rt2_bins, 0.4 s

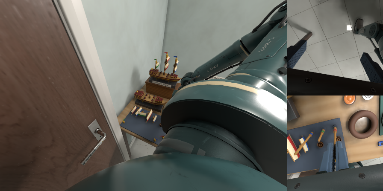R 178 -498 171, 0 0 -100, -97 -25 0, 5. L 76 426 76, -1 2 -100, -1 -100 -1, 110. Base. Head -49 41. Camera 85 -64 625, 49 -57 -66, -75 -66 0

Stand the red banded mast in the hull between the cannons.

0 134 127 194 128 128 130 255 128 128 128 128 128 128 0 128 128 128 128 128
